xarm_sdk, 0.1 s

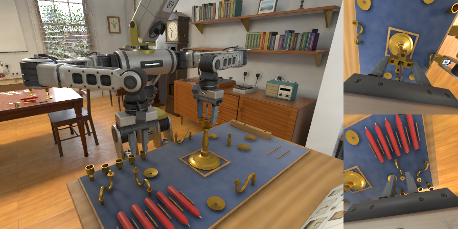R 455 -244 1013, 0 0 -100, -7 -100 0, 26. L 420 65 1031, 0 0 -100, -100 -5 0, 62. Base. Camera 941 -453 1316, -78 52 -35, 56 83 -1
right.set_servo_cartesian([454.7, -243.6, 1013.2, 179.8, 0.2, -4.0])
right.set_gripper_position(202)
left.set_servo_cartesian([420.0, 64.9, 1030.9, -180.0, 0.2, -87.3])
left.set_gripper_position(483)
base.move(0.0, 0.0, 0.0)

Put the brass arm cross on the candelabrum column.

right.set_servo_cartesian([454.6, -243.7, 1013.2, 179.8, 0.2, -4.0])
left.set_servo_cartesian([420.0, 65.0, 1025.8, -179.9, 0.3, -87.2])
left.set_gripper_position(405)
